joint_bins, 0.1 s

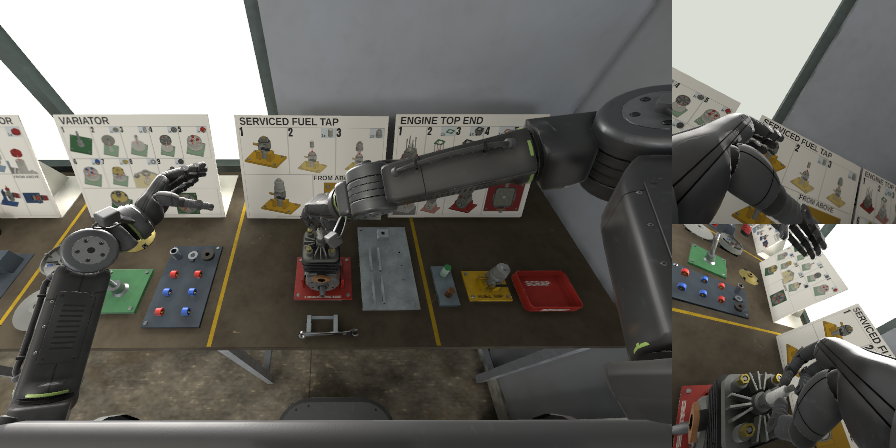R joints 98 26 -114 114 55 -42 57, 455 32 213, 0 0 -100, 64 76 0, 6, tips 13 26 90, 17 52 92, 5 37 60, -8 34 54, -18 33 48. L joints -7 34 14 117 84 -37 32, 504 255 299, 38 -90 -22, -92 -35 -17, 81, tips 13 10 103, 18 -89 104, 3 -89 105, -11 -90 102, -24 -88 86. Torso joints 811. Base. Head 0 53. Camera 128 1 673, 60 0 -80, 0 -100 0

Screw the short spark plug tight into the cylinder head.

128 128 128 128 128 128 128 4 127 129 128 129 127 128 128 128 128 128 128 128 128 128 128 128 128 128 128 128 128 128 255 128 128 128 128 128 128 128 128 128 128 128 128 128 128 128 128 128 128 128 128 128
